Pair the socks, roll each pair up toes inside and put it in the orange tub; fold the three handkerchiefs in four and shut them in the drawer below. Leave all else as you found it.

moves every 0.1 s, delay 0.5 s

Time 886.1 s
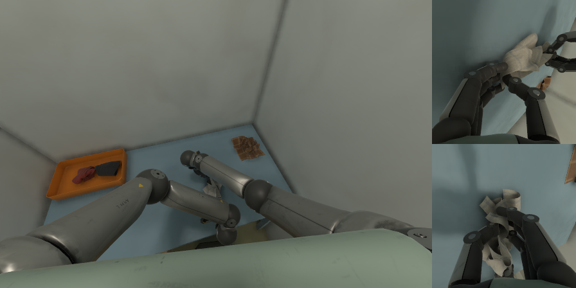C553 R496707354541590513586457526000t500493645i523496644m500509650r477496645e536621292 L506708313490575566489434574000t500506643i523498645m500488648r477495645e455611296 E494553

hold
R500499498499500500500
R500499498
hold
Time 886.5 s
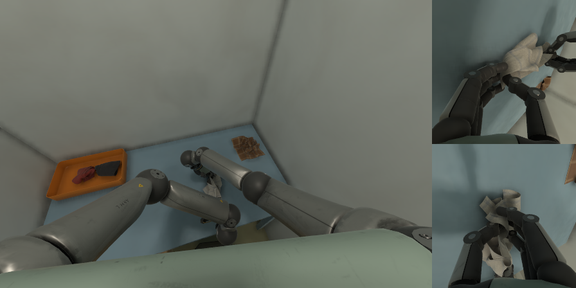C553 R496707354541590514586457526000t500493645i523496644m500509650r477496645e534617297 L506708313490575566489434574000t500506643i523498645m500488648r477495645e455611296 E494553

hold
R501496499499501502500 L500498500
R503493499498501505500 L500496501
R505491500497501508500e520511497 L500494501501501500500
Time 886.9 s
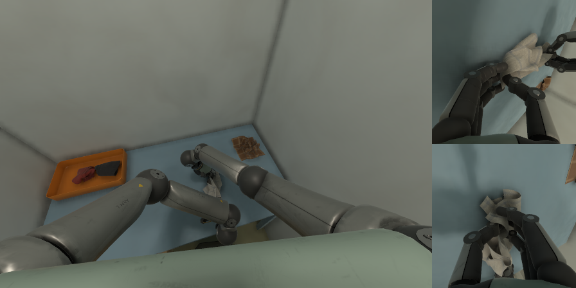C553 R496707354541590513586457527000t500493645i523496644m500509650r477496645e532613300 L506708313490575566489434574000t500506643i523498645m500488648r477495645e455611296 E494553

R507488502497501510500m500485494e522515493 L499492502
R507487502496502511500e520515490 L499491503500501500500
R508486502496502511500e515514487 L499491504500501501500
R508487503496502511500e511512487 L498490504501502501500
R508488503497503511500e506511488 L497490504500503500500
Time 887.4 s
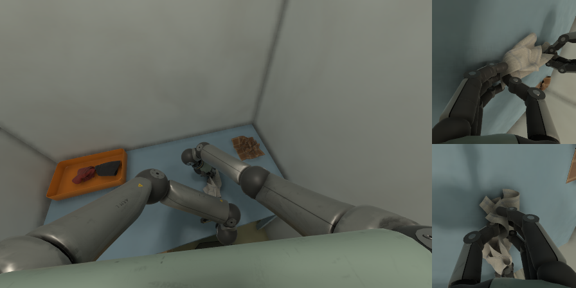C553 R496706354538592511588461527000t500493645i523496644m500509650r477496645e534614300 L506707313490575566489434574000t500506643i523498645m500488648r477495645e455611296 E494553

R509488503498507507500e502509489 L496489506499506500500
R509488504499511503500e499506490 L496489506499509500500
R508489504500513502500e499505491 L495488506498511500500
R508489504501513502500e499505492 L494488506497511500500
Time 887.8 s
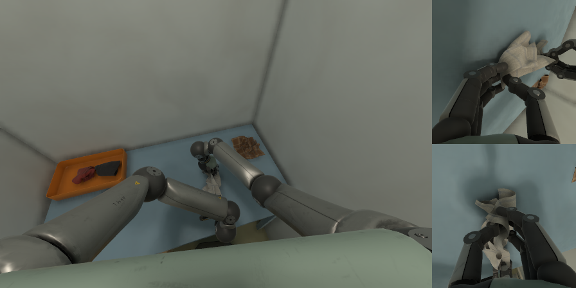C553 R499701355522597505594477526000t500493645i523496644m500509650r477495644e543622295 L505704315491575566490433574000t500506643i523498645m500488648r477495645e453610297 E494553

R509489505501513502500e500504493 L492488506497511500500e492463521
R509489506500513502500e500502495 L492487506498511501500e488465517
R510490505500513502500e500502496 L491487508498511501500e488464515
R509490505501513502500e500502497 L491488508497511500500e488463514
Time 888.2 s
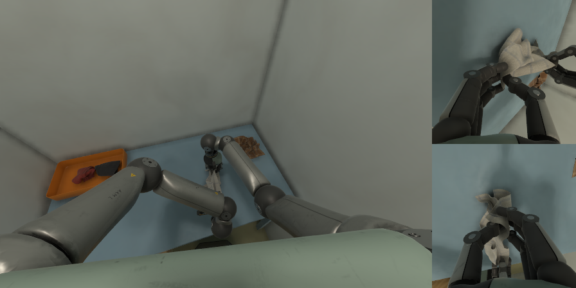C553 R502696357511599500597489519000t500493645i523496644m500509650r477495644e544626289 L504700317495575566496434575000t500506643i523498645m500488648r477495645e450603303 E494553

R508491505501512502500e500502498 L492489508497511500500e489464512
R508491505500513502500e500501498 L491488509498511500500e488466509
R508491504500513502500e500500499 L492489509498511500500e487470506
R507492504501513503500 L492490510497511501500e483475504
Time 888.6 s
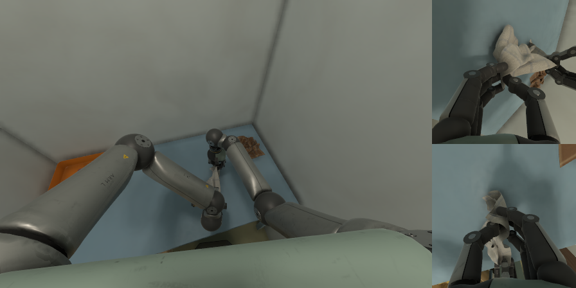C553 R506691359507600498600493497000t500493645i523496644m500509650r477495644e544628285 L501695321507577563510437577000t500506643i523498645m500488648r477495645e447588311 E494553

R507492504502512503500 L492491510497511501500e478480502
R507493503502512502500 L493491511498511501500e475485500
R507493502502513502500 L492491512498512502500e476485499
R507493502502512502500 L492492512497512502500e476486498
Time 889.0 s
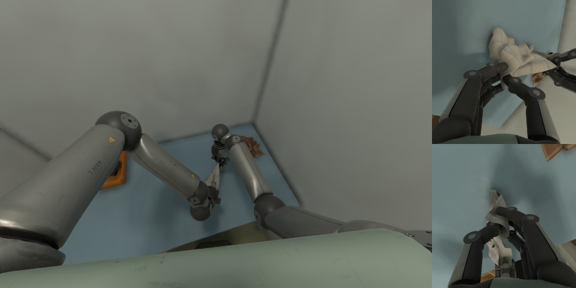C553 R510688362503600497597496477000t500493645i523496644m500509650r477495644e544630282 L497690325517580558523440576000t500506643i523498644m500488648r477495645e442573316 E494553

R506492502502512503500 L492492513497512502500e474490496
R506493503503513503500 L492492513498512502500e474493495
R506494502503513503500 L492492514498511502500e478494495
R506494502502512503500 L493492515497511502500e480494495
